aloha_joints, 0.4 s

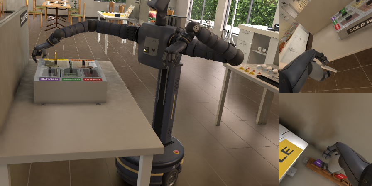R joints 97 63 -106 79 56 -53 61, 657 -502 69, 12 -7 -99, 86 -49 14, 14, tips 15 33 124, 23 62 125, 6 62 125, -10 40 66, -22 39 59. L joints 103 100 -71 129 99 -80 17, 370 371 220, 0 -1 -100, -96 26 0, 24, tips 15 -27 124, 23 -67 126, 7 -66 126, -10 -40 66, -21 -39 59. Torso joints 595. Base. Camera 1509 1255 576, -68 -65 -34, -71 70 9
[1.796, 1.737, -1.238, 2.260, 1.722, -1.396, 0.304, 0.25, 0.015, -0.027, 0.124, 0.023, -0.067, 0.126, 0.007, -0.066, 0.126, -0.010, -0.040, 0.066, -0.021, -0.039, 0.059, 1.700, 1.104, -1.854, 1.381, 0.985, -0.923, 1.066, 0.15, 0.015, 0.033, 0.124, 0.023, 0.062, 0.125, 0.006, 0.062, 0.125, -0.010, 0.040, 0.066, -0.022, 0.039, 0.059, 0.595, 0.000, 0.000, 0.000]

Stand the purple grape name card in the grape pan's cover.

[1.796, 1.738, -1.238, 2.260, 1.722, -1.396, 0.304, 0.25, 0.015, -0.027, 0.124, 0.023, -0.067, 0.126, 0.007, -0.067, 0.126, -0.010, -0.040, 0.066, -0.022, -0.040, 0.059, 1.652, 1.098, -1.856, 1.375, 0.948, -0.886, 1.111, 0.14, 0.015, 0.033, 0.124, 0.023, 0.062, 0.125, 0.006, 0.062, 0.125, -0.010, 0.040, 0.066, -0.022, 0.039, 0.059, 0.595, 0.000, 0.000, 0.000]
